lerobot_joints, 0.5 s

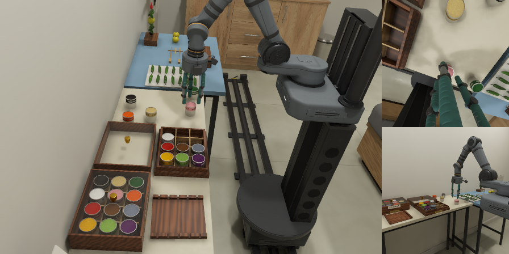R joints -1 -4 24 124 -9 37 -74, 520 23 86, 1 0 -100, 94 -35 1, 54. Torso joints 733. Base. Camera 560 1183 802, -4 -80 -60, -100 -1 7
{"j1.pos": -0.5, "j2.pos": -3.7, "j3.pos": 23.5, "j4.pos": 124.3, "j5.pos": -9.5, "j6.pos": 36.6, "j7.pos": -74.4, "grip.pos": 43, "t1.pos": 733.3, "forward.pos": 0.0, "left.pos": 0.0, "turn_left.pos": 0.0}

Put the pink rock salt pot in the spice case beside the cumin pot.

{"j1.pos": 0.8, "j2.pos": -3.6, "j3.pos": 24.4, "j4.pos": 125.3, "j5.pos": -8.8, "j6.pos": 34.9, "j7.pos": -76.3, "grip.pos": 43, "t1.pos": 733.3, "forward.pos": 0.0, "left.pos": 0.0, "turn_left.pos": 0.0}
